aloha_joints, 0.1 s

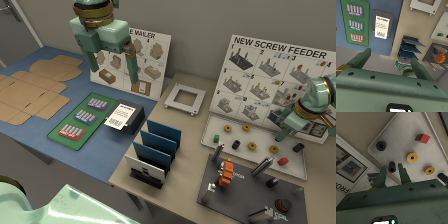R joints 90 28 -106 65 -111 84 -48, 581 -221 890, 0 0 -100, -87 49 0, 34. L joints 130 63 -108 119 147 -115 92, 394 293 1134, 0 0 -100, 0 -100 0, 110. Torso joints 351. Base. Camera 133 31 1383, 59 26 -76, 39 -92 0
[2.270, 1.105, -1.891, 2.075, 2.560, -2.002, 1.602, 1.00, 1.577, 0.481, -1.854, 1.128, -1.937, 1.466, -0.833, 0.30, 0.351, 0.000, 0.000, 0.000]

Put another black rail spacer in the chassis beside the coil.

[2.270, 1.105, -1.891, 2.075, 2.560, -2.002, 1.602, 1.00, 1.567, 0.477, -1.853, 1.120, -1.939, 1.456, -0.831, 0.31, 0.351, 0.000, 0.000, 0.000]
